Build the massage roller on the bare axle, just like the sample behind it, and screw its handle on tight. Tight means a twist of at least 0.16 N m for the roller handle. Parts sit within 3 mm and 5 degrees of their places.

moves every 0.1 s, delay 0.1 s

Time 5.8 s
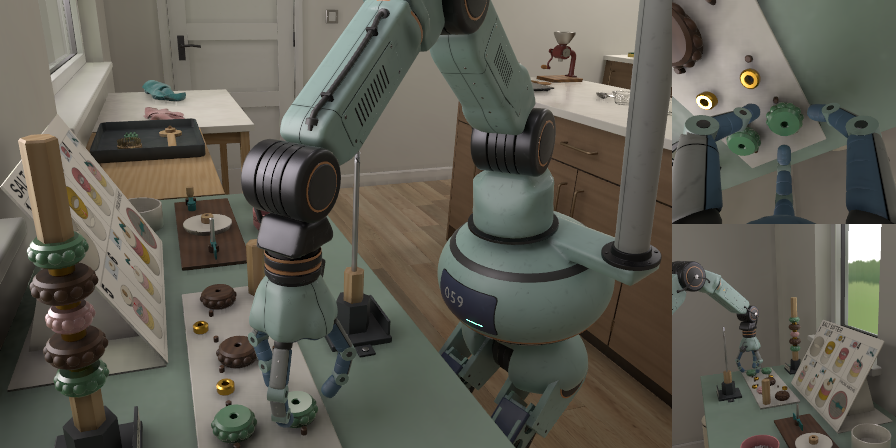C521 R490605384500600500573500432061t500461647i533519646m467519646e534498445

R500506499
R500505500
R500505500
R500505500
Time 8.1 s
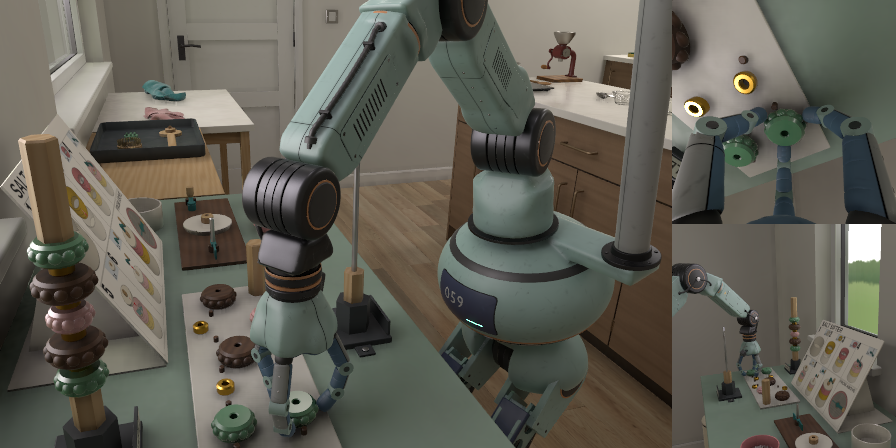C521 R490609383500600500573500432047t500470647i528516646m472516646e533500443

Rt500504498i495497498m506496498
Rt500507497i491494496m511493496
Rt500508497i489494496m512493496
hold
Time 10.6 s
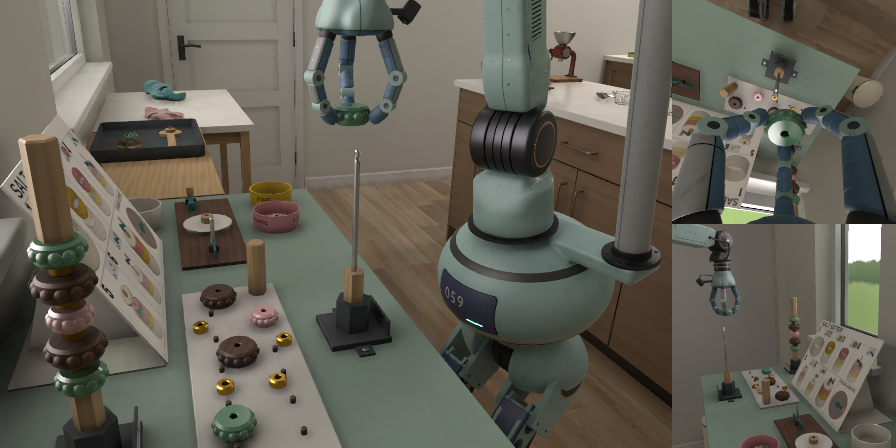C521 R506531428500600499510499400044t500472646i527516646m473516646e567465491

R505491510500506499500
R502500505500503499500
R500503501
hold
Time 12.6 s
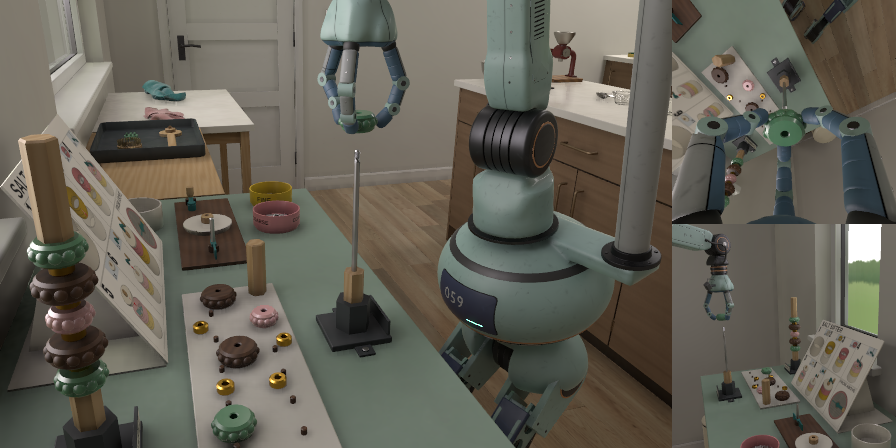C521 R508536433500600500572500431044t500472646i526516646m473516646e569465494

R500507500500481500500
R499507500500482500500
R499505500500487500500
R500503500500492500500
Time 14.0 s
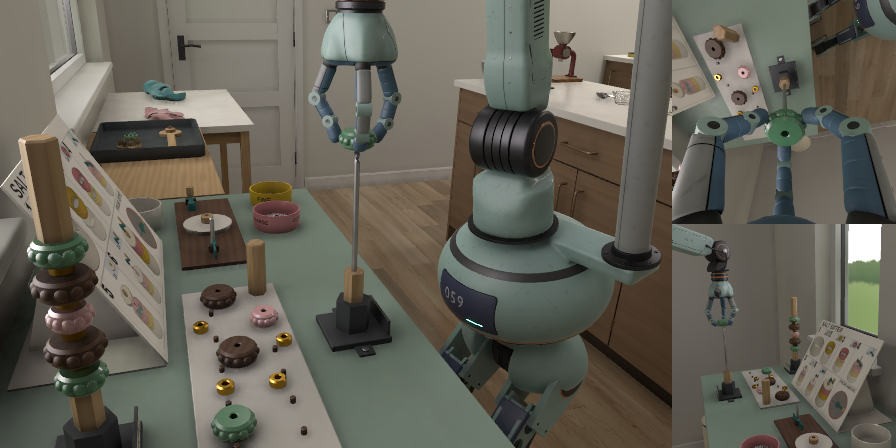C521 R508542432500600500591500458044t500472646i526516646m473516646e569465493

R500505500
R500505500
R500505500
hold
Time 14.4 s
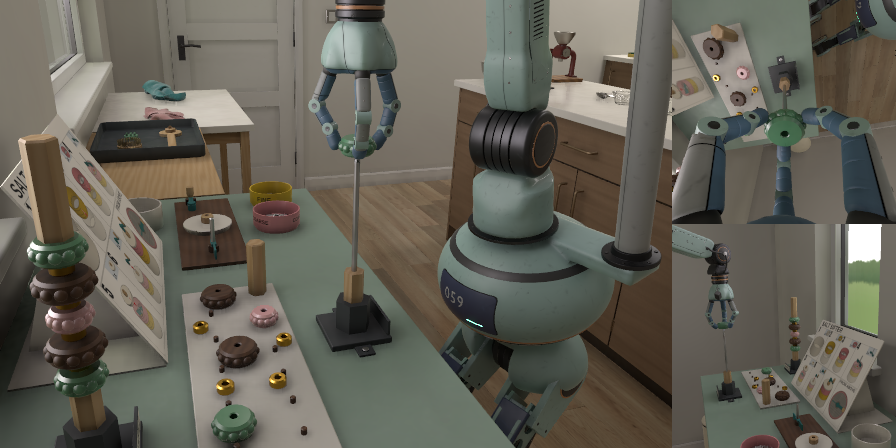C521 R508544432500600500591500458044t500471646i526516646m473515646e569465493

R500501500
hold
hold
R500503500
R500508500
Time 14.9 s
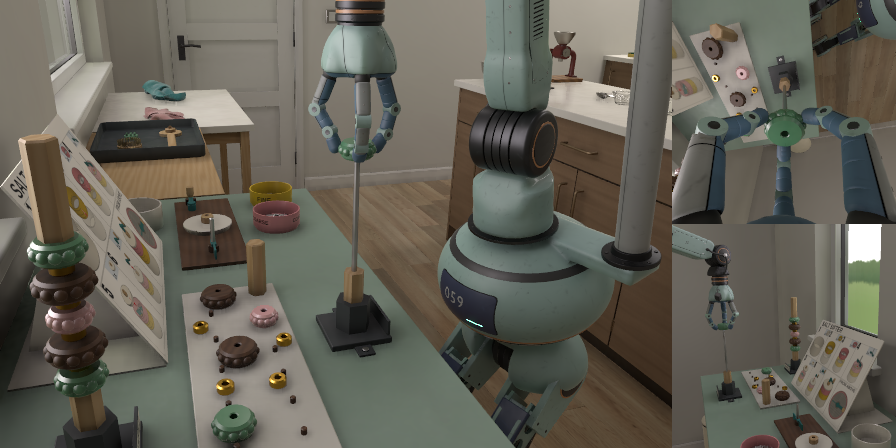C521 R508545432500600500591500458044t500471646i526516646m473515646e568465493

R500515500
R500521500
R500527500
R500529500
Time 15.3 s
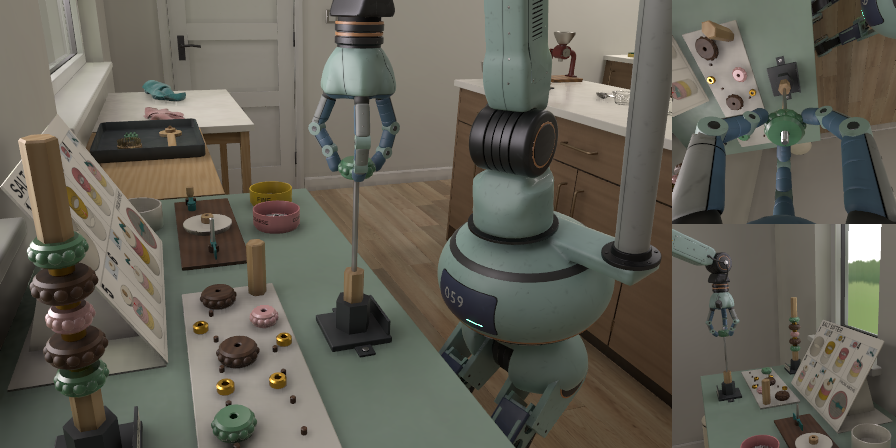C521 R508552432500600500591500458044t500471646i526516646m473515646e567465492

R500528500
R500524500
R500519500
R500513500i486492495m516493494
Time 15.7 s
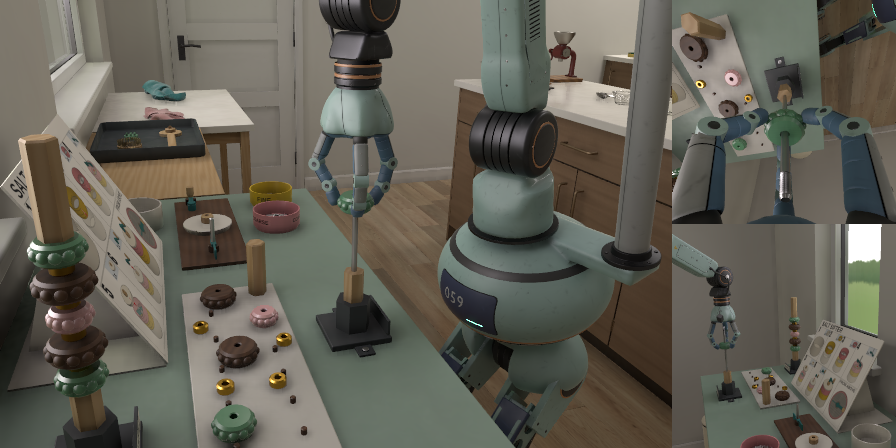C521 R508564432500600500591500458044t500471646i526516646m473515646e565466489

R500509501
R500506500t500508498i489494497m512494496
Rt500503499i496498499m504497499
Rt500499500i500501500m499500500
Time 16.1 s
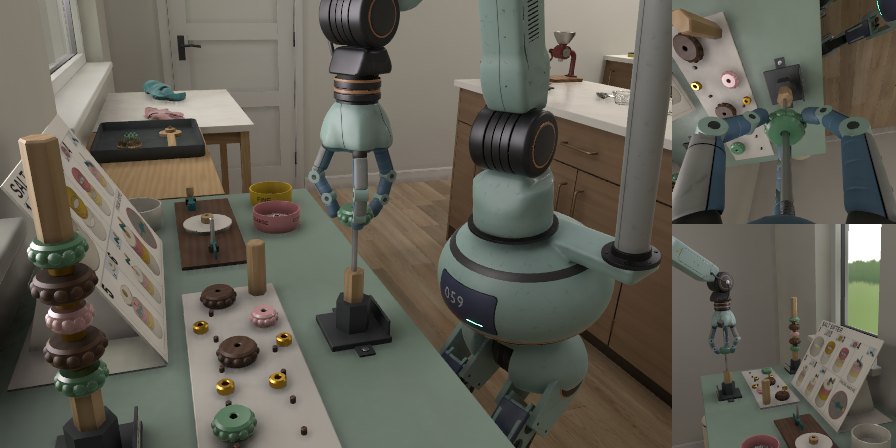C521 R508568432500600500591500458044t500471646i527516646m473516646e563466487

Rt500497500i502502500m497501500
Rt500495500i504503500m496502500
R500500500t500492500i505503500m495503500
Rt500494500i503501500m497502500
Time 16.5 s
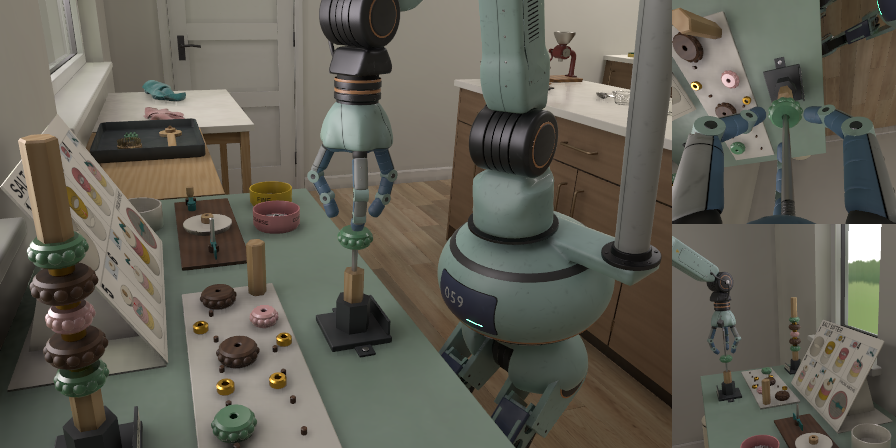C521 R508568432500600500591500458052t500467646i530518646m470517646e563466487

Rt500497500
hold
hold
hold
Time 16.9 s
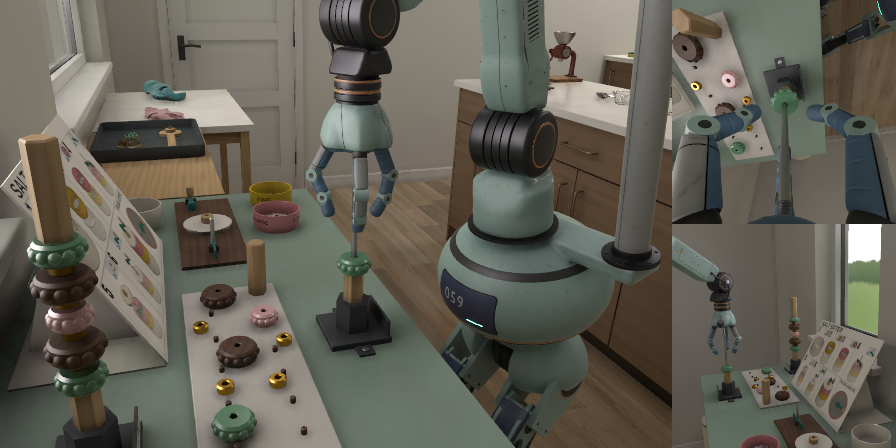C521 R508568432500600500591500458059t500462646i532519646m468519646e563466487

hold
R500495500
R500488500
R500478500
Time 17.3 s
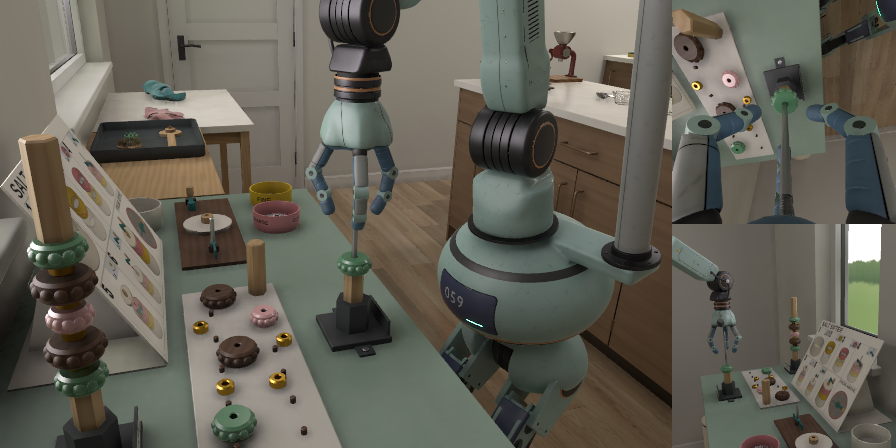C521 R508566432500600500591500458059t500462646i532519646m468519646e563466488

R500468500t500506500i495497500m505497500
R500462501t500512500i490494500m510494500
R500460501t500512500i490494500m510494500
R499464501t500502499i496498499m504498499
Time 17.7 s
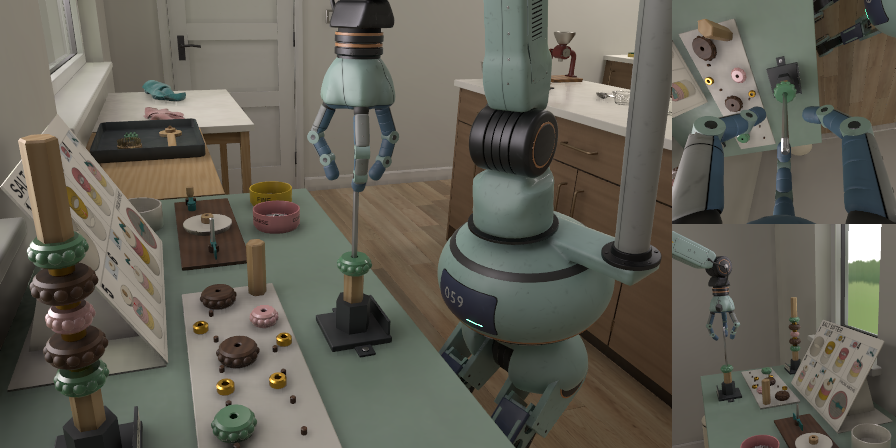C521 R508552432500600500591500458044t500471647i526515647m474515647e567465491

R497470501500499500500t500506498i491495497m509495497
R493481503t500502499i498498499m502498499
R488493505500498500500t500507499i493496498m507496498
R481506505500498499500t500509497i490494496m510494496
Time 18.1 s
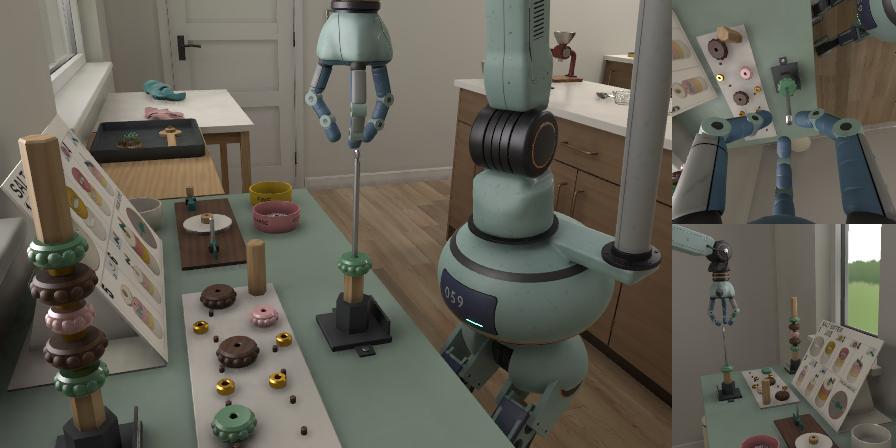C521 R506541433500600500591500459030t500476645i519511645m480511645e569465493

R475517504500498499500t500499501i500500501m500500501
R470528501500499500500i505503503m495503503
R466535498500501501500t500494503
R465537495
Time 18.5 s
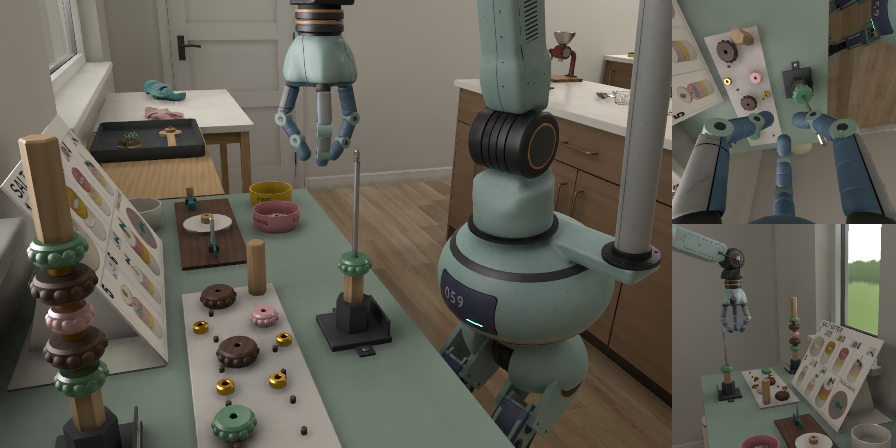C521 R494550435501600500592499461028t500477646i518511646m481511646e562467488

R465538493500501501500
R464539493500501501500
R465537494500501501500
R465537495500501501500
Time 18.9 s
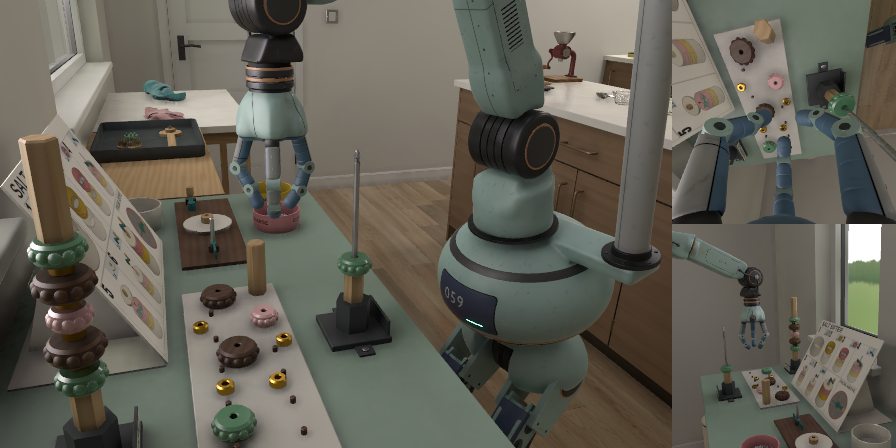C521 R479566432501600500591499459032t500475647i521512647m479512647e548472479

R464538494
R463538494500501501500
R465535494
R469532495
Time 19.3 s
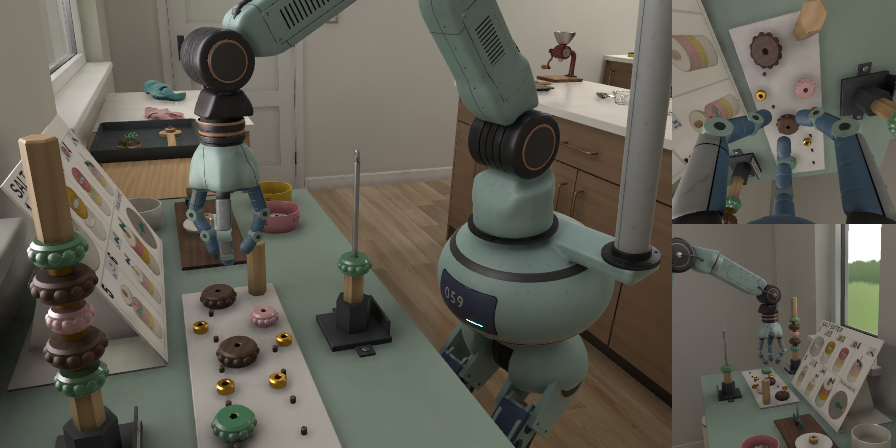C521 R463583430501600500591499458032t500475647i521512647m479512647e533482471

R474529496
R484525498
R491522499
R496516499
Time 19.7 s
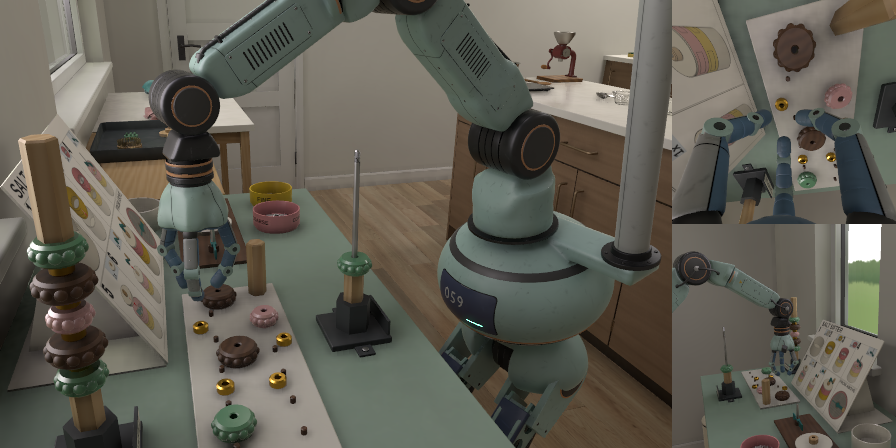C521 R454595429500600500591500458032t500475647i521512647m479512647e522492466

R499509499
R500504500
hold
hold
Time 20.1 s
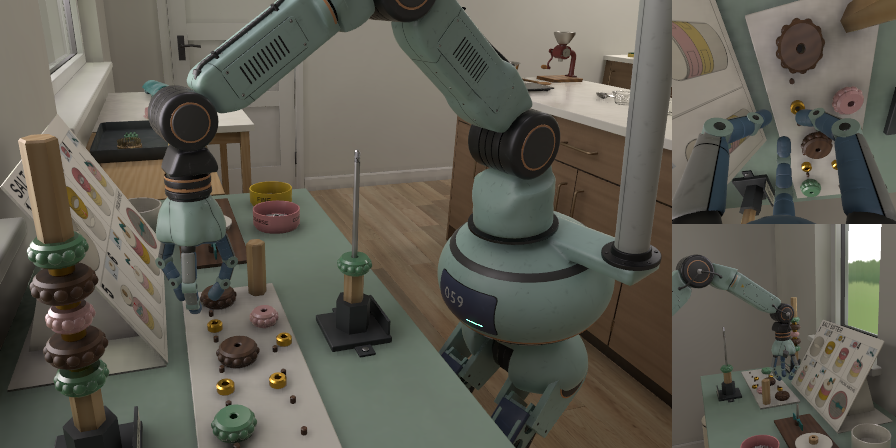C521 R453598428500600500591500458032t500475647i521512647m479512647e521495465

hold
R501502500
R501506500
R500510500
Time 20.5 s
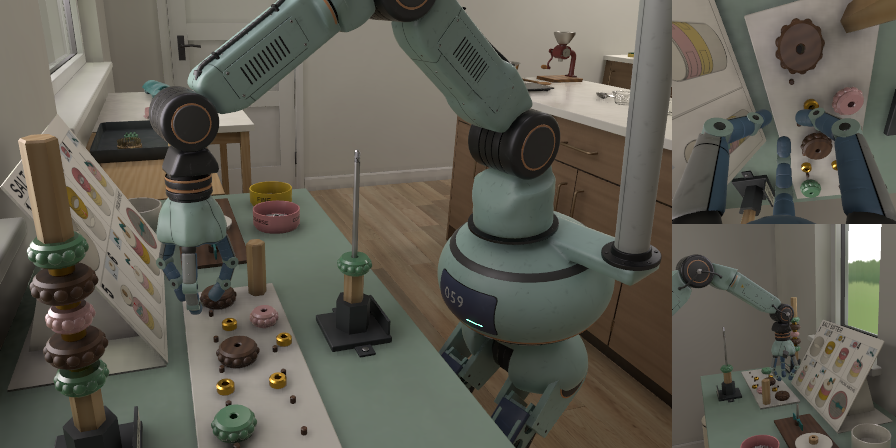C521 R453599428500600500591500458032t500475647i521512647m479512647e521495465

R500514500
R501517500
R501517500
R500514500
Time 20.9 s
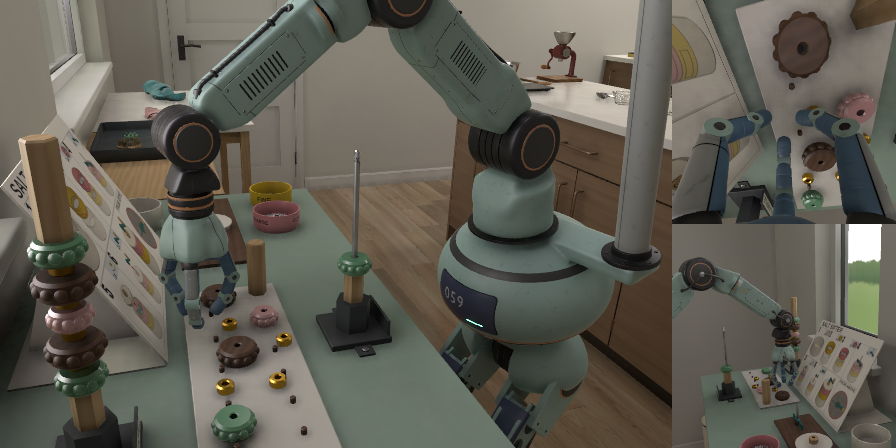C521 R453606429500600500591500458032t500475647i521512647m479512647e519497464

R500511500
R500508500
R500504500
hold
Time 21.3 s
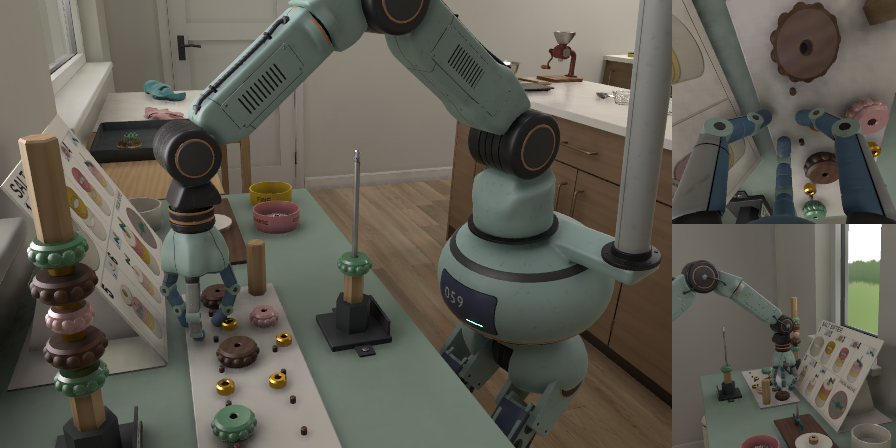C521 R453609429500600500591500458032t500475647i521512646m479512647e517499464

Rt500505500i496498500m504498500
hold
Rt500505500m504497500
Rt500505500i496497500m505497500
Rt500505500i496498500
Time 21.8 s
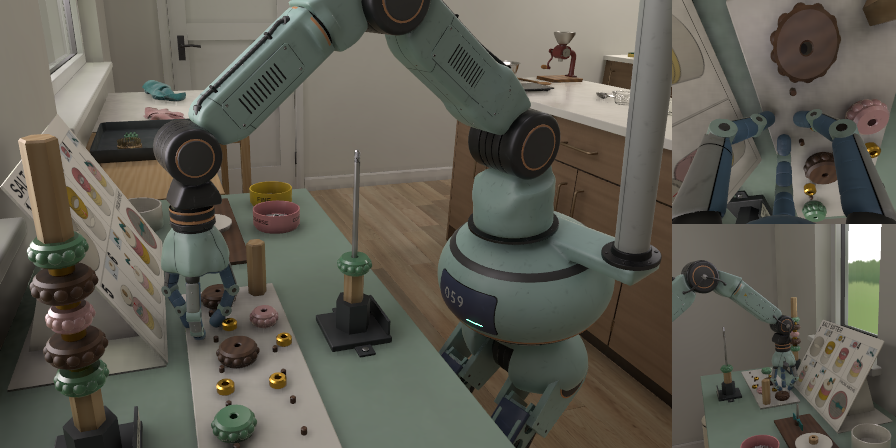C521 R453609429500600500591500458025t500480647i518510646m482510647e517499463

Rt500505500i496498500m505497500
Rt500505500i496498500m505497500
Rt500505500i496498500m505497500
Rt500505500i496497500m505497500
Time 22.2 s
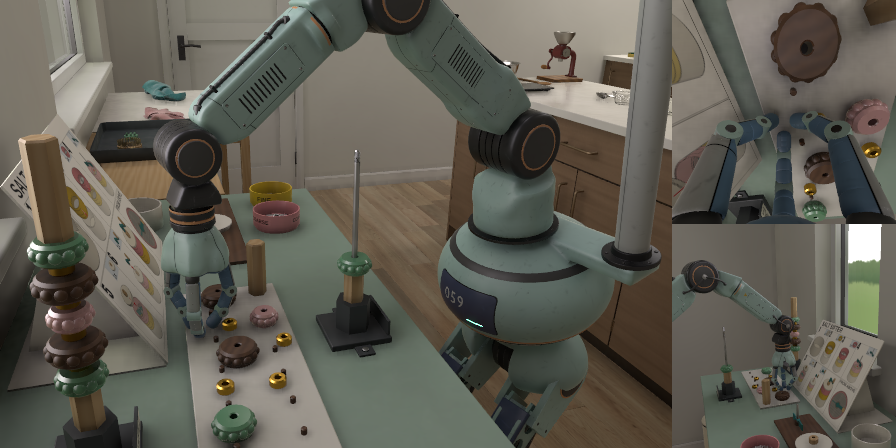C521 R453609429500600500591500458014t500485647i513508647m487507647e517499464

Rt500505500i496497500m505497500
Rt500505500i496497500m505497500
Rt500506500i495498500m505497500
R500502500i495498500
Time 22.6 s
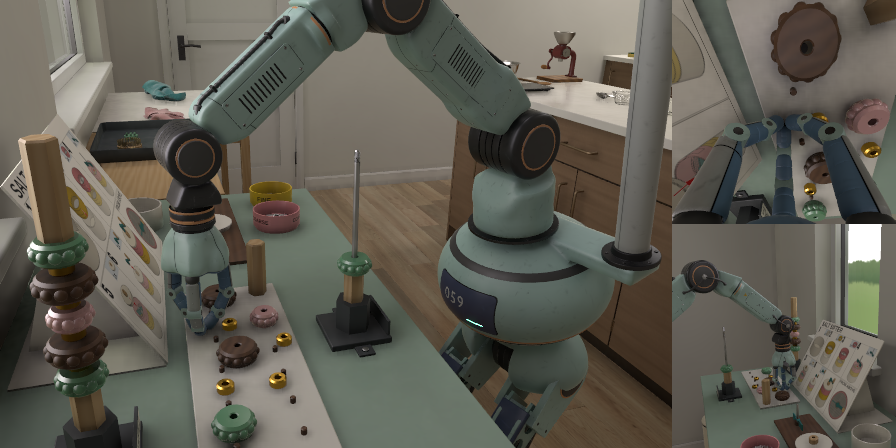C521 R453609428500600500591500458002t500491647i509505647m493504647e517499464

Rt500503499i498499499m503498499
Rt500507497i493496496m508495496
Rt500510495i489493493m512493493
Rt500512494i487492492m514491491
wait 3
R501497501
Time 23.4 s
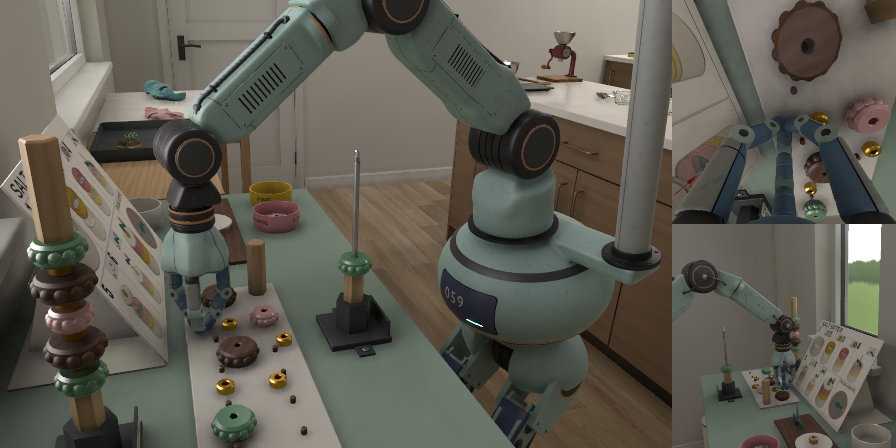C521 R453609428500600500591500458000t500494647i506504647m494504647e517499464

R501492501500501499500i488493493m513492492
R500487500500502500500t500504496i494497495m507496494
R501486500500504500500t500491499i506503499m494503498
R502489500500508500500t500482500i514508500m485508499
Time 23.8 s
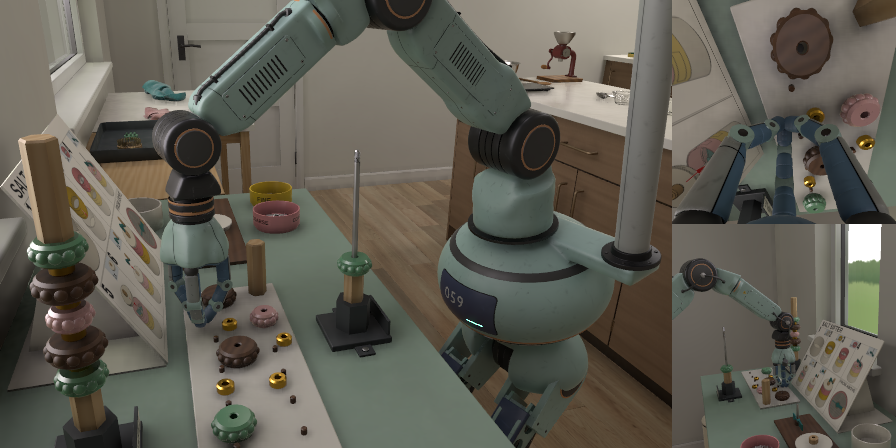C521 R454606428500600500590500456000t500493647i507504646m494504647e518497464

R503494501500512500500t500483500m485508500
R504497501500515500500i510506501
R505497501500517500500
R505497501500518500500t500499500i502501500
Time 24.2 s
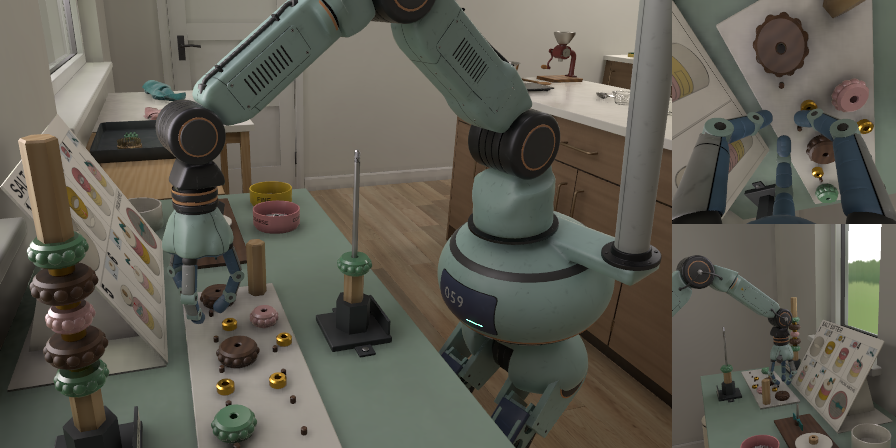C521 R455603429500600500580500440031t500476646i520511647m480512646e520495465

R505497501500517499500
R505498501500518499500
R505498501500518500500
R505497501500518500500
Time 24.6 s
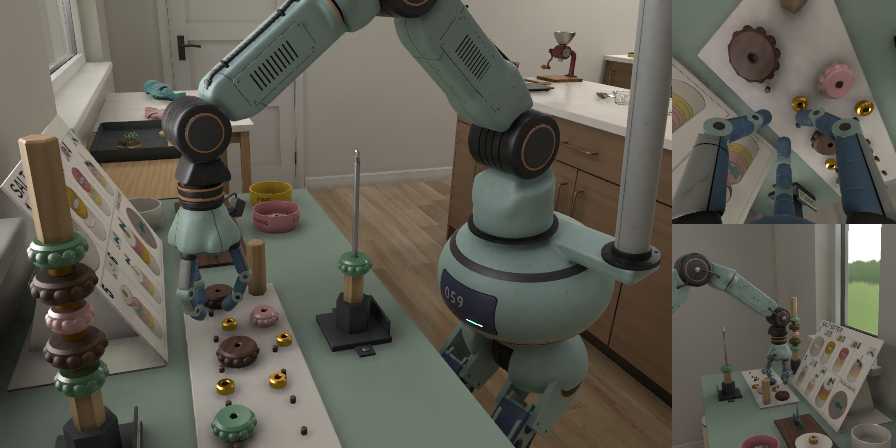C521 R457602429500600500561500420033t500475647i521512647m479512646e522493466

R505497501500518500500
R505497501500518500500
R505498501500518500500
R505498501500518499500
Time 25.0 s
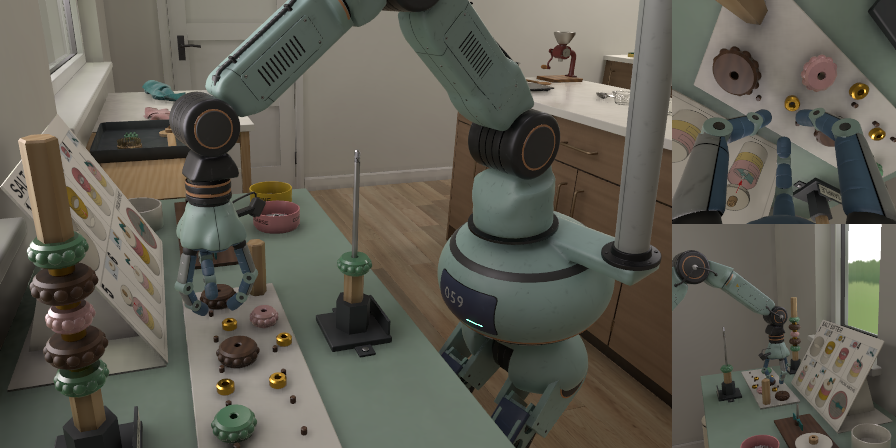C521 R459600430499600500537500407033t500475647i521512647m479512646e524491466

R505497501500518499500
R505497502500518500500
R505498502500517500500
R504498501500515500500
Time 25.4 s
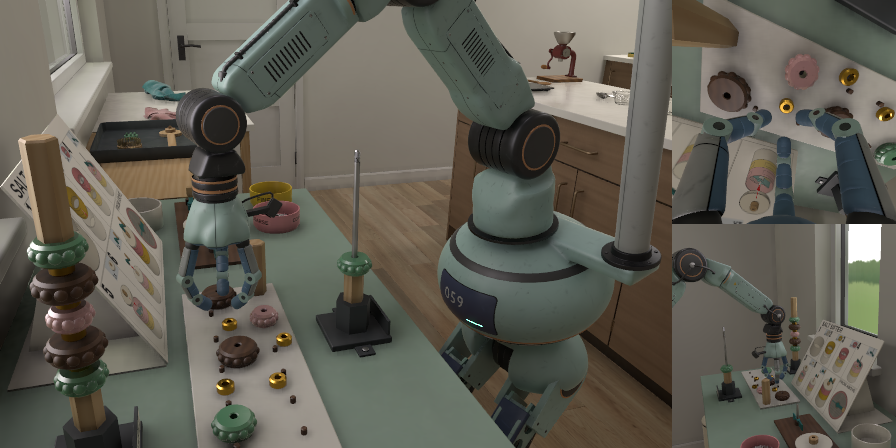C521 R462599430500600500511500401033t500475647i521512647m479512646e525490467

R503498500500513500500
R503498501500511500500
R503499501500508500500
R502499500500505500500
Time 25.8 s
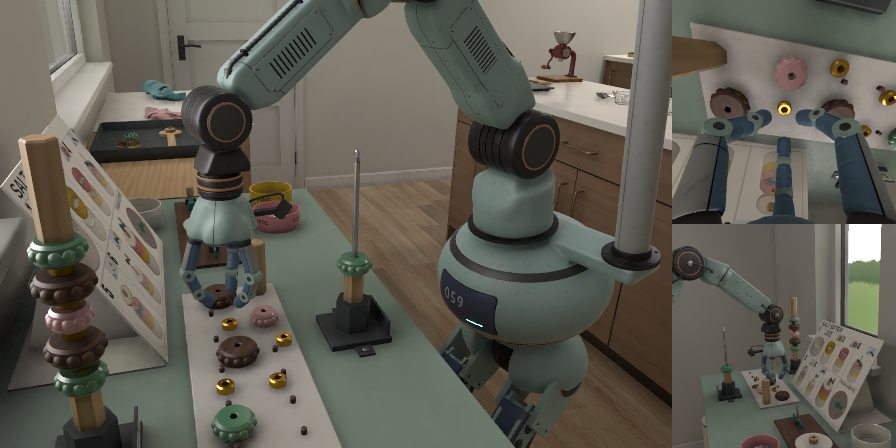C521 R463599431499600500492500400033t500475647i521512647m479512646e527488467

R501499500500503500500
R500500500500502500500
hold
hold
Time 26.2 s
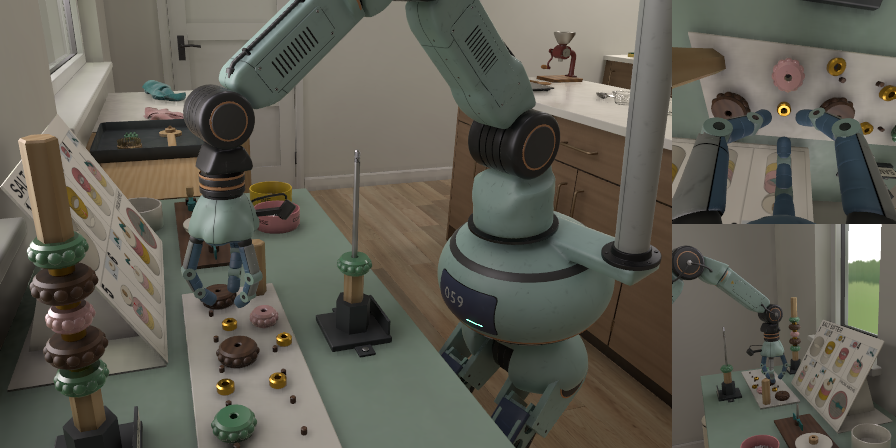C521 R463598431499600500487500401033t500475647i521512647m479512646e527488467

hold
R500502500
R500505500500501499500
R499510500500502499500
R498515500500504500500
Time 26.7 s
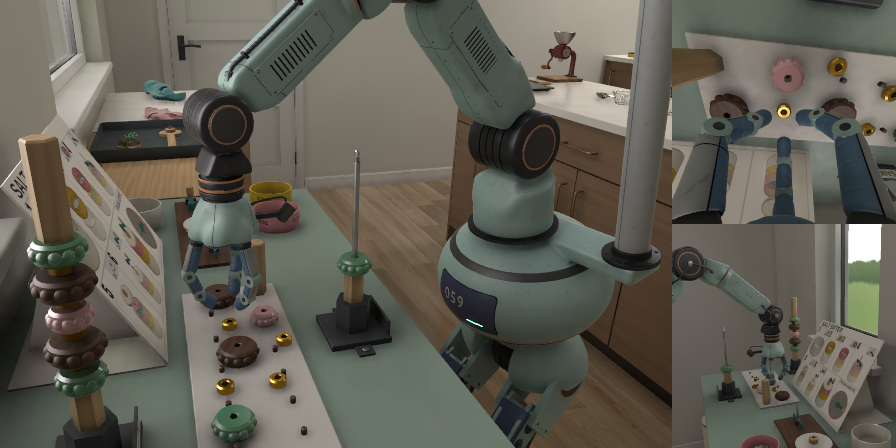C521 R463600431500600500486500401033t500475647i521512647m479512646e526489467

R499517500
R499516500500502500500
R500514500
R500511500
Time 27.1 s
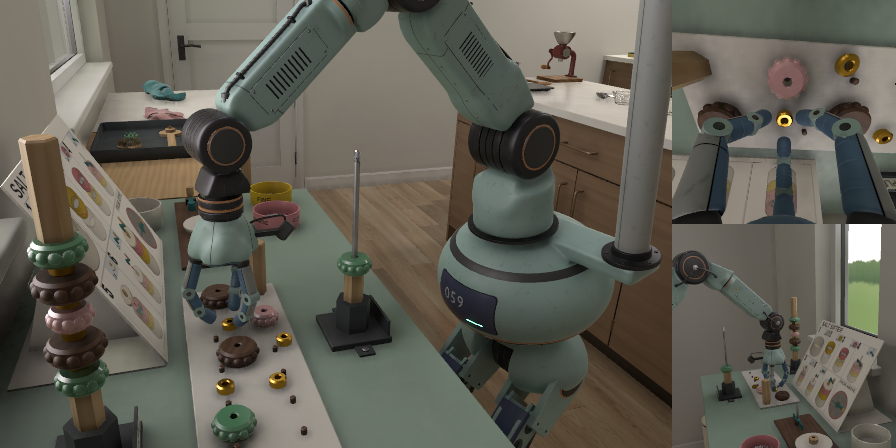C521 R463607431500600500483500402033t500475647i521512647m479512646e524492466

R500507500
R500504500
R500503500
hold
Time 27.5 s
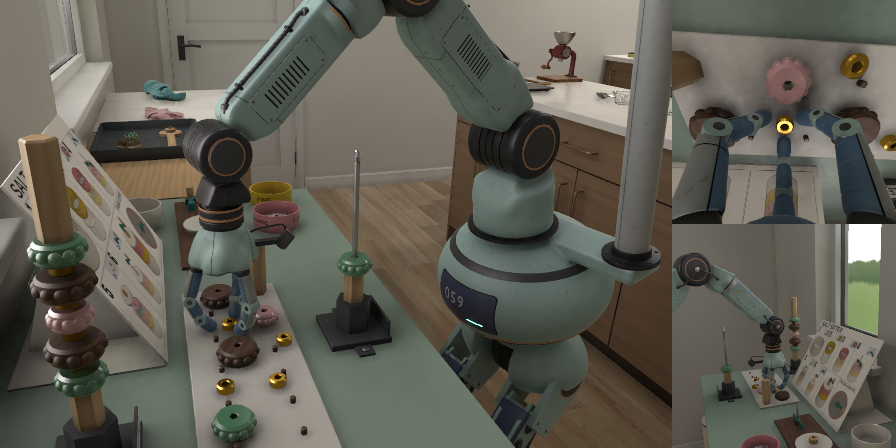C521 R463609431500600500483500402033t500475646i521512647m479512646e522493465

Rt500505500i496498500m504498500
hold
Rt500505500i496497500
Rt500505500i496497500m504498500
Rt500505500i496497500m504498500
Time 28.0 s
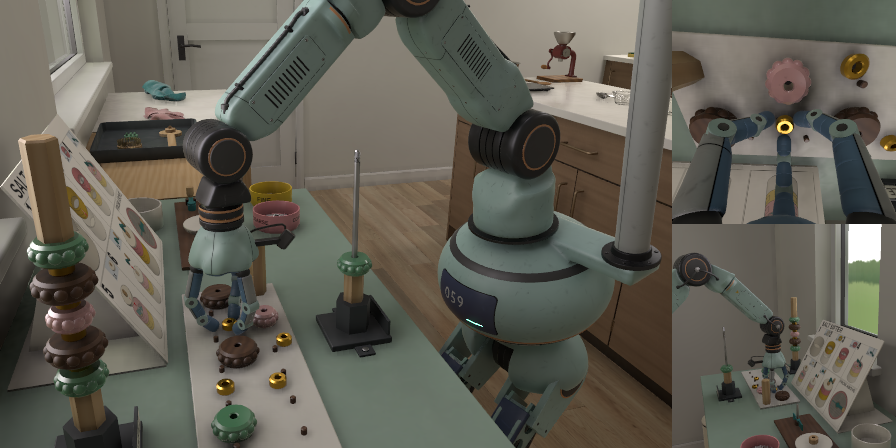C521 R463609431500600500483500402025t500479647i518510647m482510646e522493465

Rt500505500i496498500m504498500
Rt500505500i495498500m504498500
Rt500502499i497498499m502498499
Rt500505497i493496496m506496496
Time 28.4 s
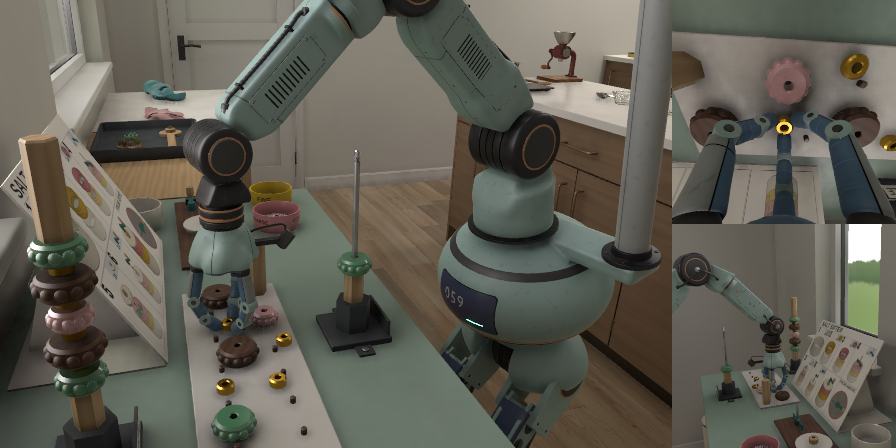C521 R463609431500600500483500402019t500483647i515509647m485509647e522493465

Rt500508496i489494494m510494494
Rt500509496i489494494m510494494
hold
hold
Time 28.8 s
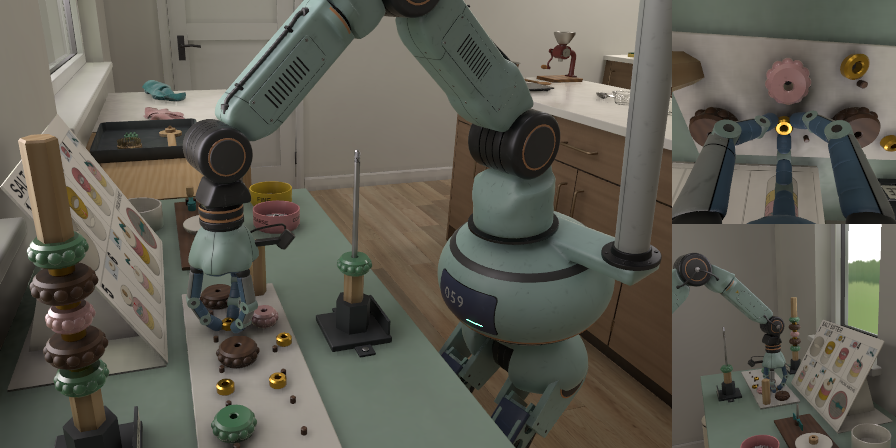C521 R463610431500600500483500402017t500484646i514508646m486508646e522493465

R500496500
R501489500
R504477500
R509466500500498500500
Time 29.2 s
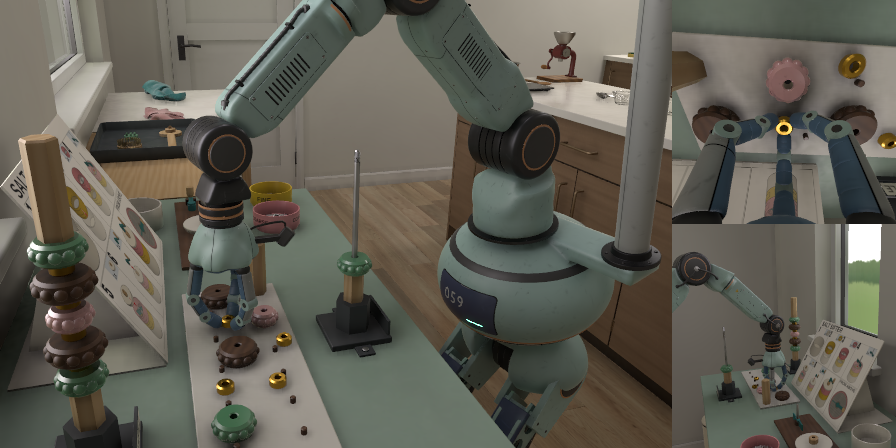C521 R463608431500600500483500402016t500484646i514508646m486508646e523492465

R517459501500496500500
R524456501500495500500
R528453501500495500500
R529453501500495499500
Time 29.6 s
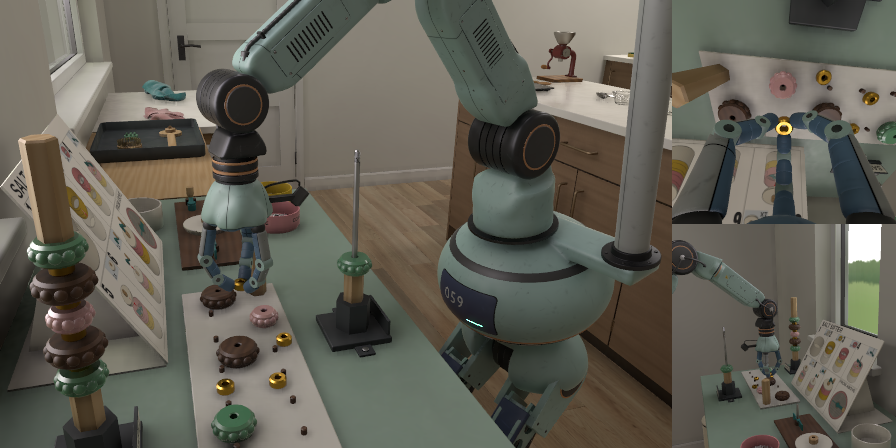C521 R470591431500600500487500401016t500484646i514508646m486508646e533482470

R529454501500495499500
R529454500500496499500
R530454500500497499500
R530454500
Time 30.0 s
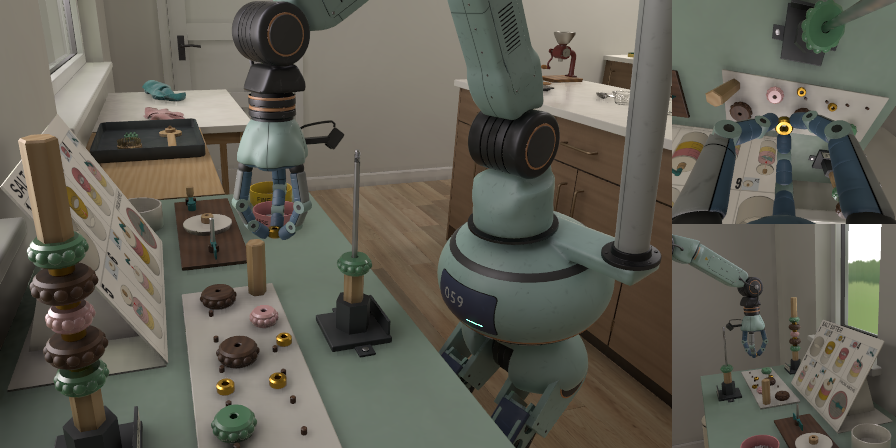C521 R482571431500600499494499400016t500484646i514508646m486508646e548473478

R529455500
R530455499500499499500
R529460501500498499500
R526466502501498500500
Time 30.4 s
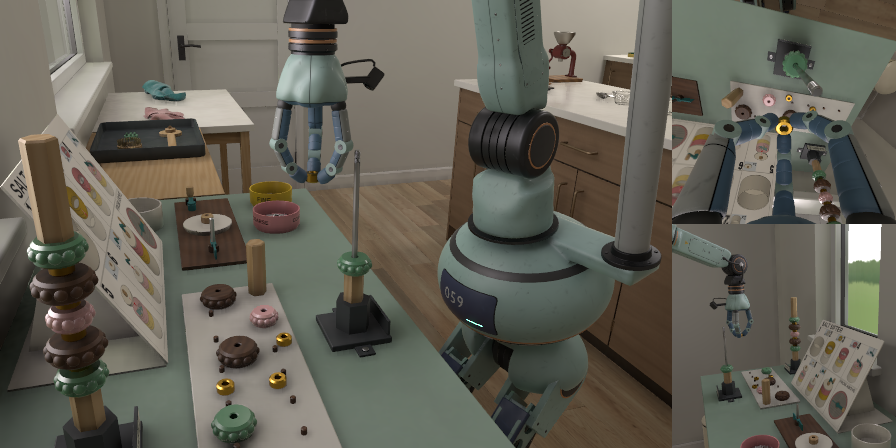C521 R495551431500600499496499400016t500484646i514508646m486508646e561467486

R522473502501498500500
R518481502500498499500
R514493502
R510502501500499499500
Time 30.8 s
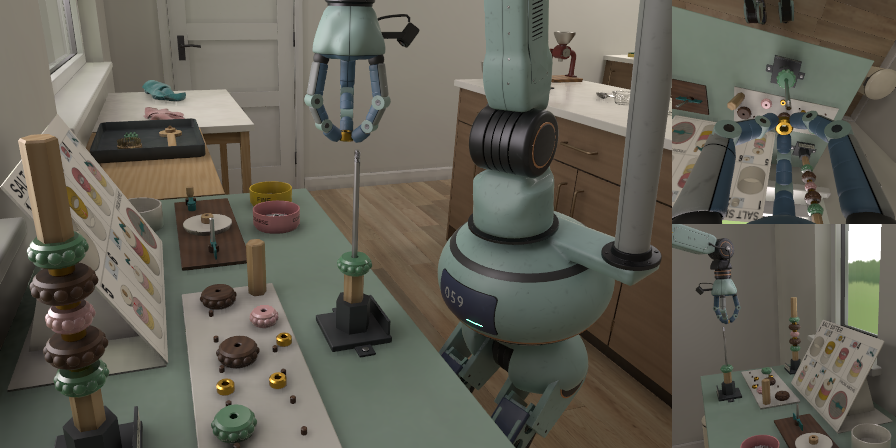C521 R505539432500600500499500400016t500484646i514508646m486508646e568465492

R505507500
R501507500
R499505500
hold
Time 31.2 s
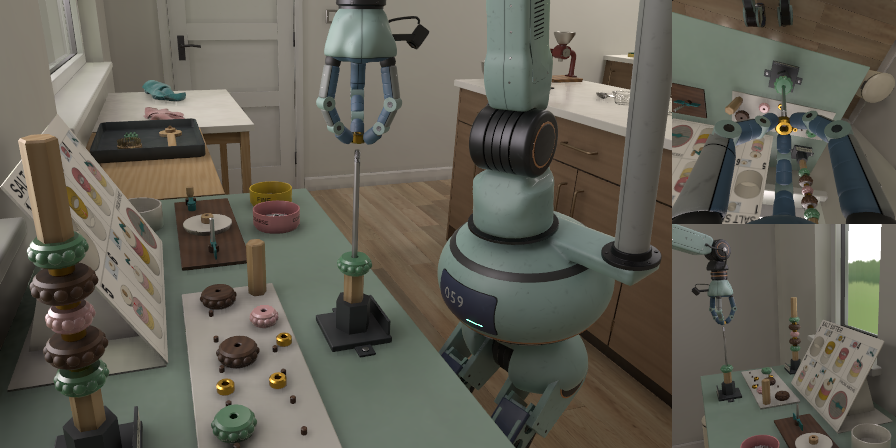C521 R508540432500600500500500400016t500484646i514508646m486508646e569465493

R500500500
hold
hold
R500502500
R501504500
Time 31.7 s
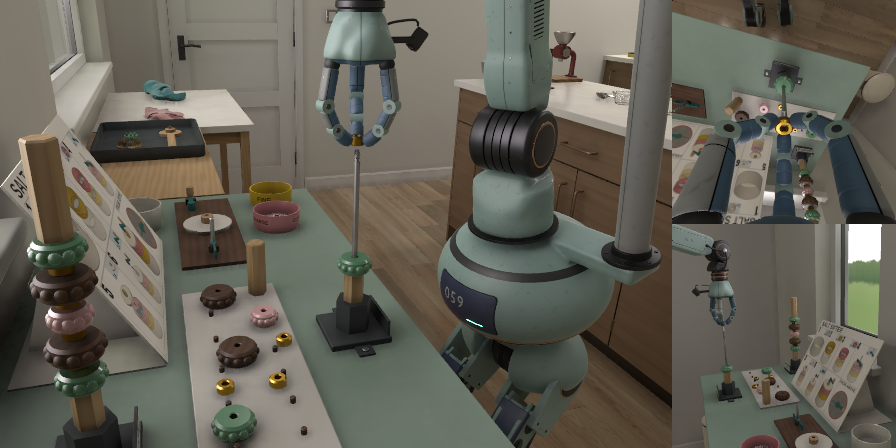C521 R508541432500600500500500400016t500484646i514508646m486508646e569465493

R501505500
R500505500
R499505500m509495496
R500505500
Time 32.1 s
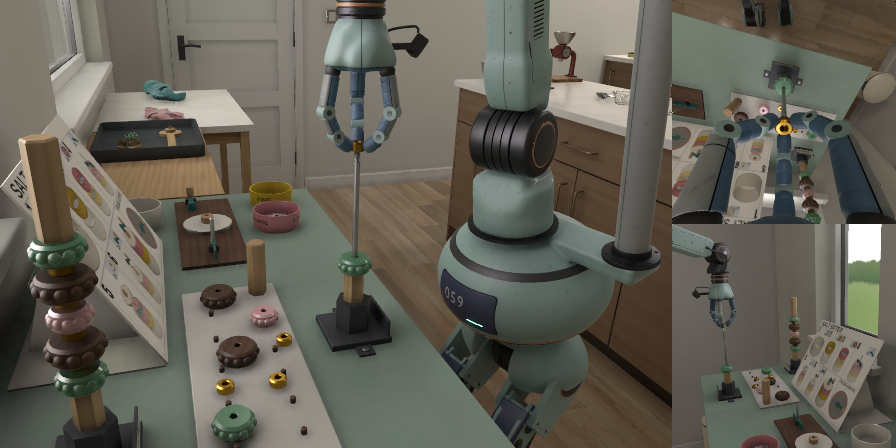C521 R508543432500600500500500400016t500484646i514508646m486508646e569465493

R500505500
R500504500
R500503500
hold
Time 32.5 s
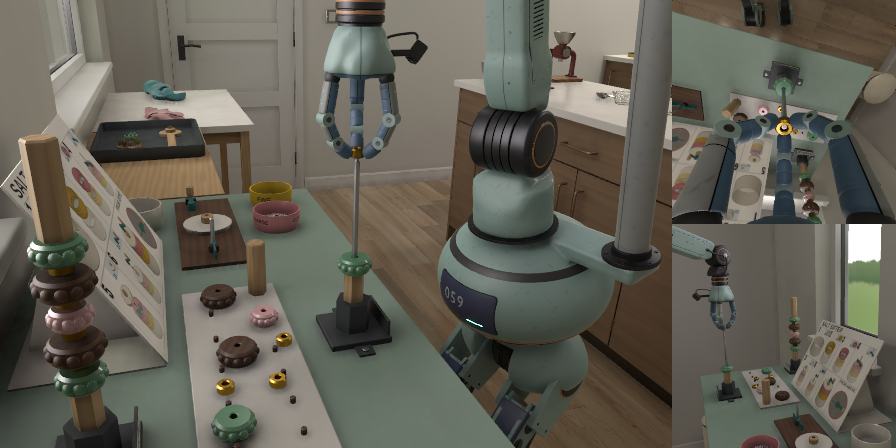C521 R508545432500600500500500400016t500484646i514508646m486509646e568465493

hold
hold
R500503500
R500507500
R500515500
